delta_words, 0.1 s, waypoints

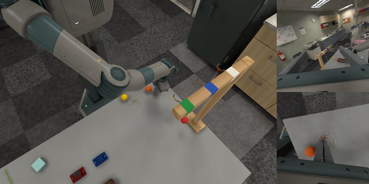R 115 915 516, -10 99 -3, 31 0 -95, 3. L 317 194 690, -23 7 -97, -96 13 24, 128. Camera 1729, 0 87 50, 100 0 0

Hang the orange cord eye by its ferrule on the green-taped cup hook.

R up 30 tipaway 0 close 3 L right 0 tipaway 0
